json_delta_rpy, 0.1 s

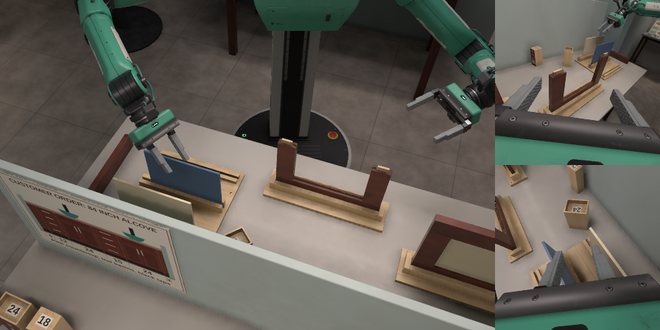R 701 -350 236, 50 51 -70, 72 -69 1, 44. L 600 272 274, 36 -90 -24, -93 -37 0, 110. Base. Camera 1449 -151 1177, -62 -2 -79, -1 100 -1

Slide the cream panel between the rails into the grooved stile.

{"right": {"position": {"x": 5.5, "y": -17.8, "z": -3.6}, "rotation": {"roll": -0.3, "pitch": 0.0, "yaw": 4.1}}}
